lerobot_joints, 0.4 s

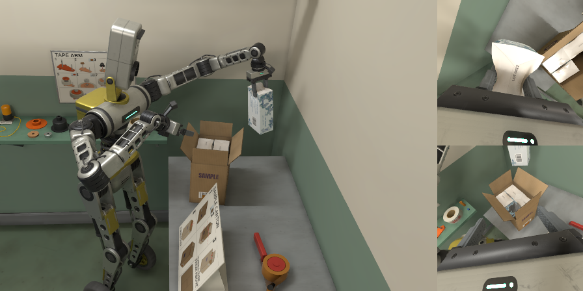R joints 92 43 -66 126 104 -54 3, 335 26 465, 9 82 -57, 99 -11 0, 110. L joints 114 62 -84 62 85 -108 -36, 484 505 470, 19 3 -98, -56 -81 -14, 49. Torso joints 476. Base. Camera 1122 -1228 1400, -36 74 -56, 88 47 7
{"right_j1.pos": 92.1, "right_j2.pos": 43.1, "right_j3.pos": -66.5, "right_j4.pos": 126.3, "right_j5.pos": 103.7, "right_j6.pos": -53.8, "right_j7.pos": 3.3, "right_grip.pos": 100, "left_j1.pos": 114.1, "left_j2.pos": 62.0, "left_j3.pos": -84.2, "left_j4.pos": 61.8, "left_j5.pos": 85.1, "left_j6.pos": -108.1, "left_j7.pos": -36.4, "left_grip.pos": 45, "t1.pos": 476.0, "forward.pos": 0.0, "left.pos": 0.0, "turn_left.pos": 0.0}

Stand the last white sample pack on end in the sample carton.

{"right_j1.pos": 92.1, "right_j2.pos": 43.2, "right_j3.pos": -66.5, "right_j4.pos": 126.5, "right_j5.pos": 103.7, "right_j6.pos": -53.8, "right_j7.pos": 3.3, "right_grip.pos": 100, "left_j1.pos": 128.0, "left_j2.pos": 58.0, "left_j3.pos": -90.6, "left_j4.pos": 68.6, "left_j5.pos": 96.0, "left_j6.pos": -115.7, "left_j7.pos": -33.4, "left_grip.pos": 43, "t1.pos": 476.4, "forward.pos": 0.0, "left.pos": 0.0, "turn_left.pos": 0.0}
